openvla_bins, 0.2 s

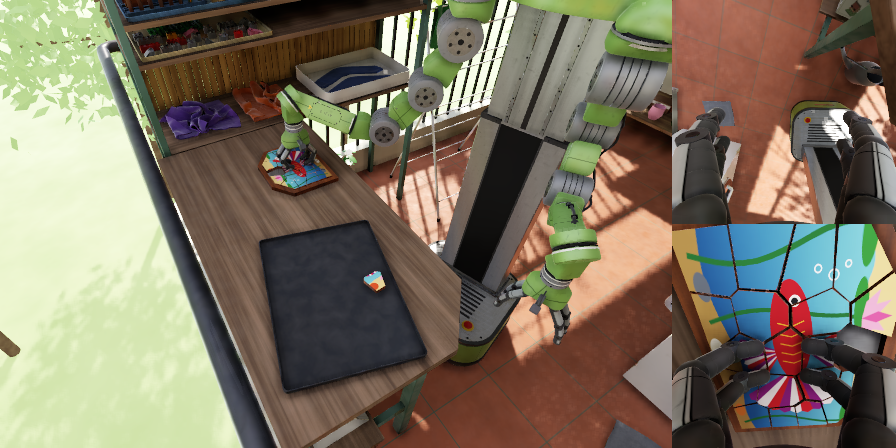R -138 -214 1404, 1 70 72, -90 31 -29, 36, tips 18 -27 130, 18 25 131, -18 24 131, -18 -24 131. L 469 222 942, 1 70 72, -73 -48 48, 126, tips 18 74 147, 18 -74 147, -18 -74 147, -18 74 147. Base. Camera 872, -1 -70 -72

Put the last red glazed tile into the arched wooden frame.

128 128 128 128 128 128 86 128 127 128 128 129 128 128 131 128 128 125 128 128 128 128 128 128 128 255 128 128 128 128 128 128 128 128 128 128 128 128 128 128 128
